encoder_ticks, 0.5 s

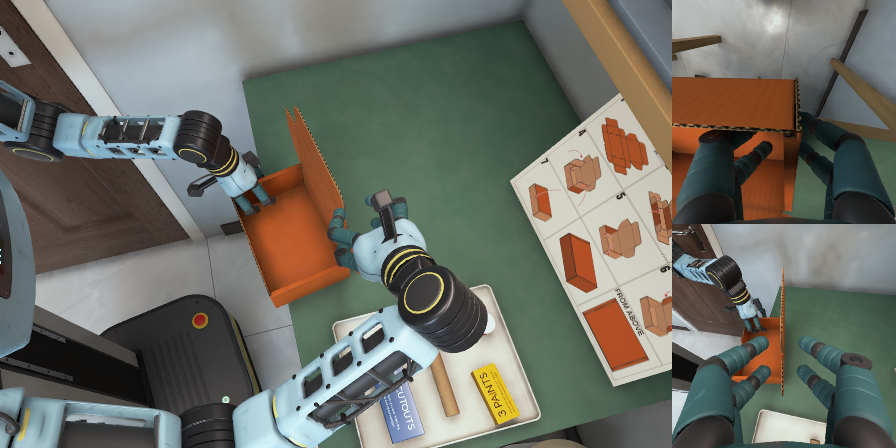R joints 42 23 -11 80 84 -102 28, 536 -138 291, -3 81 -59, 100 2 -2, 30, tips 19 -23 131, 19 23 131, -19 23 131, -19 -23 131. L joints 4 15 -31 107 10 -86 -57, 430 110 31, 27 -8 -96, 2 100 -8, 25, tips 19 20 131, 19 -21 131, -19 -21 131, -19 21 131. Torso joints 763. Base. Camera 411 -405 901, 14 41 -90, 92 -40 -4
2523,2312,1918,2961,3003,889,2363,30,19,-23,131,19,23,131,-19,23,131,-19,-23,131,2093,2218,1697,3265,2164,1064,1402,25,19,20,131,19,-21,131,-19,-21,131,-19,21,131,763,0,0,2048

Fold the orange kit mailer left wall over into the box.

2523,2312,1918,2961,3003,889,2363,30,19,-23,131,19,23,131,-19,23,131,-19,-23,131,2093,2218,1696,3265,2164,1064,1402,6,19,9,131,19,-11,131,-19,-11,131,-19,12,131,763,0,0,2048
